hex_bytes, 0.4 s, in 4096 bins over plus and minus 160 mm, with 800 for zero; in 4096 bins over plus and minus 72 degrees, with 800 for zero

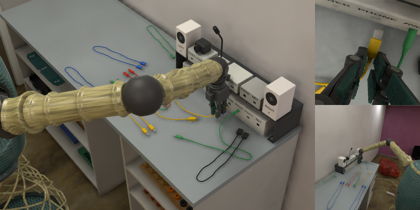R 187 1299 1340, 9 99 8, 60 1 -80, 13. Base. Camera 2202, -3 68 73, 100 4 0

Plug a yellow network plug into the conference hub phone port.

8037F87E5800800800FFF800800800
